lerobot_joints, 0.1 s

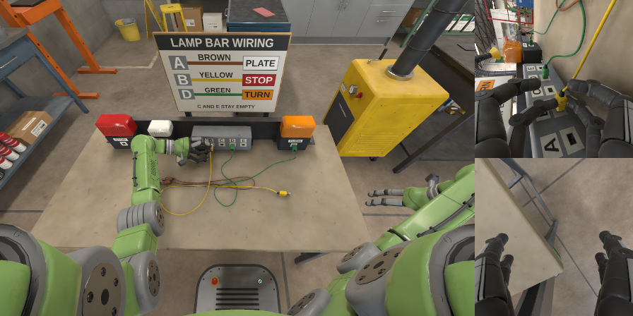R joints 57 -26 88 55 71 -152 132, 314 -512 909, 11 2 -99, -54 -84 -8, 126, tips 18 -74 147, 18 74 147, -18 74 147, -18 -74 147. L joints 18 10 39 41 109 -116 -51, 594 114 878, 20 -92 -35, -11 33 -94, 32, tips 18 24 130, 18 -24 130, -18 0 138, -18 24 148. Torso joints 663. Base. Head 0 54. Camera 104 0 1500, 58 0 -81, 0 -100 0
{"right_j1.pos": 57.4, "right_j2.pos": -26.0, "right_j3.pos": 88.2, "right_j4.pos": 55.0, "right_j5.pos": 70.8, "right_j6.pos": -152.4, "right_j7.pos": 132.2, "right_grip.pos": 100, "right_thumb_x.pos": 18.4, "right_thumb_y.pos": -73.8, "right_thumb_z.pos": 146.7, "right_index_x.pos": 18.4, "right_index_y.pos": 73.6, "right_index_z.pos": 146.7, "right_middle_x.pos": -18.4, "right_middle_y.pos": 73.6, "right_middle_z.pos": 146.7, "right_ring_x.pos": -18.4, "right_ring_y.pos": -73.6, "right_ring_z.pos": 146.7, "left_j1.pos": 17.6, "left_j2.pos": 9.9, "left_j3.pos": 39.3, "left_j4.pos": 40.9, "left_j5.pos": 108.6, "left_j6.pos": -116.5, "left_j7.pos": -50.9, "left_grip.pos": 26, "left_thumb_x.pos": 18.4, "left_thumb_y.pos": 24.3, "left_thumb_z.pos": 130.1, "left_index_x.pos": 18.4, "left_index_y.pos": -24.2, "left_index_z.pos": 130.3, "left_middle_x.pos": -18.4, "left_middle_y.pos": -0.3, "left_middle_z.pos": 138.4, "left_ring_x.pos": -18.4, "left_ring_y.pos": 23.6, "left_ring_z.pos": 148.2, "t1.pos": 663.3, "forward.pos": 0.0, "left.pos": 0.0, "turn_left.pos": 0.0, "pan.pos": 0.0, "tilt.pos": 54.3}

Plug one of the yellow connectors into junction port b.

{"right_j1.pos": 57.3, "right_j2.pos": -25.9, "right_j3.pos": 88.1, "right_j4.pos": 54.9, "right_j5.pos": 70.7, "right_j6.pos": -152.4, "right_j7.pos": 132.3, "right_grip.pos": 100, "right_thumb_x.pos": 18.4, "right_thumb_y.pos": -73.8, "right_thumb_z.pos": 146.7, "right_index_x.pos": 18.4, "right_index_y.pos": 73.6, "right_index_z.pos": 146.7, "right_middle_x.pos": -18.4, "right_middle_y.pos": 73.6, "right_middle_z.pos": 146.7, "right_ring_x.pos": -18.4, "right_ring_y.pos": -73.6, "right_ring_z.pos": 146.7, "left_j1.pos": 17.6, "left_j2.pos": 10.3, "left_j3.pos": 39.1, "left_j4.pos": 40.7, "left_j5.pos": 108.5, "left_j6.pos": -116.2, "left_j7.pos": -51.1, "left_grip.pos": 25, "left_thumb_x.pos": 18.4, "left_thumb_y.pos": 23.8, "left_thumb_z.pos": 131.0, "left_index_x.pos": 18.4, "left_index_y.pos": -24.2, "left_index_z.pos": 130.2, "left_middle_x.pos": -18.4, "left_middle_y.pos": -1.9, "left_middle_z.pos": 137.9, "left_ring_x.pos": -18.4, "left_ring_y.pos": 19.9, "left_ring_z.pos": 145.7, "t1.pos": 663.2, "forward.pos": 0.1, "left.pos": 0.0, "turn_left.pos": 0.0, "pan.pos": -0.1, "tilt.pos": 54.3}
